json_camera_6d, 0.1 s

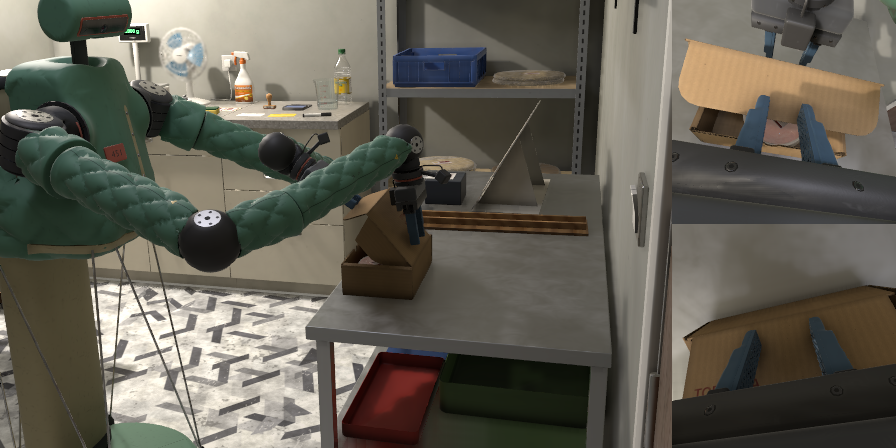R 182 25 1810, 17 95 24, -28 29 -92, 50. L 38 -53 1831, 83 55 -9, -29 29 -91, 30. Base. Camera 666, -4 -96 -29
{"right": {"position": [0.182, 0.025, 1.810], "rotation": [0.943, -0.086, -0.320, -0.284, 0.285, -0.915], "gripper": 0.050}, "left": {"position": [0.038, -0.053, 1.831], "rotation": [0.474, -0.785, -0.400, -0.287, 0.292, -0.913], "gripper": 0.030}, "base": [0.000, 0.000, 0.000]}

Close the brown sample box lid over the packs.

{"right": {"position": [0.180, 0.021, 1.810], "rotation": [0.944, -0.084, -0.320, -0.285, 0.284, -0.915], "gripper": 0.050}, "left": {"position": [0.030, -0.030, 1.842], "rotation": [0.449, -0.802, -0.394, -0.287, 0.288, -0.913], "gripper": 0.030}, "base": [0.000, 0.000, 0.000]}
